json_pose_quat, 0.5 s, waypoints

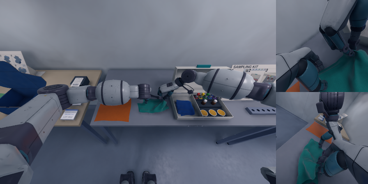R 571 -201 76, 0 2 -100, 13 99 2, 0, tips 24 51 153, 36 65 155, 6 60 154. L 586 -71 40, -2 0 -100, -99 16 2, 37, tips 21 -29 153, 30 -87 154, 6 -86 154. Base. Head 0 50. Camera 136 0 670, 64 0 -77, 0 -100 0
{"right": {"position": [0.571, -0.201, 0.076], "rotation": [0.002, -0.065, -0.998, -0.008], "gripper": 0.000, "thumb": [0.024, 0.051, 0.153], "index": [0.036, 0.065, 0.155], "middle": [0.006, 0.060, 0.154]}, "left": {"position": [0.586, -0.071, 0.040], "rotation": [0.006, 0.648, -0.762, -0.006], "gripper": 0.037, "thumb": [0.021, -0.029, 0.153], "index": [0.030, -0.087, 0.154], "middle": [0.006, -0.086, 0.154]}, "base": [0.000, 0.000, 0.000], "head": [0.000, 0.873]}

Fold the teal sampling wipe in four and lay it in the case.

{"right": {"position": [0.571, -0.200, 0.076], "thumb": [0.025, 0.080, 0.141], "index": [0.029, 0.047, 0.146], "middle": [0.007, 0.051, 0.149]}, "left": {"position": [0.587, -0.074, 0.026], "rotation": [0.006, 0.649, -0.761, -0.005], "index": [0.030, -0.087, 0.155]}, "head": [-0.002, 0.873]}
